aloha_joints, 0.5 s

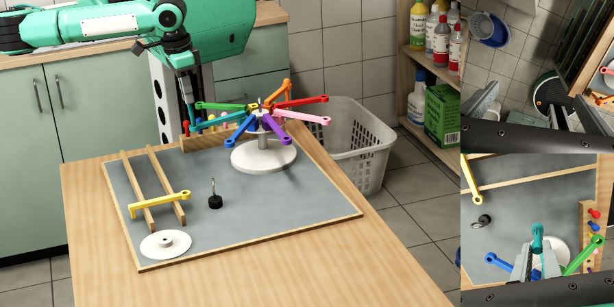R joints 108 53 -96 113 -77 89 -21, 527 -230 1081, 3 7 -100, -99 15 -2, 16. L joints 131 52 -108 91 -65 104 -142, 568 348 1239, 0 0 -100, 0 -100 0, 110. Torso joints 626. Base. Camera 2109 -820 1794, -81 35 -46, 44 89 -9
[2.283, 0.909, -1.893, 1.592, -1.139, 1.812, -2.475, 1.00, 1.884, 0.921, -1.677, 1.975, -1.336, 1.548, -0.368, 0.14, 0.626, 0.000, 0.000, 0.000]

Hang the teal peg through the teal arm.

[2.282, 0.907, -1.893, 1.590, -1.140, 1.812, -2.475, 1.00, 1.875, 0.921, -1.706, 1.982, -1.355, 1.519, -0.367, 0.00, 0.626, 0.000, 0.000, 0.000]
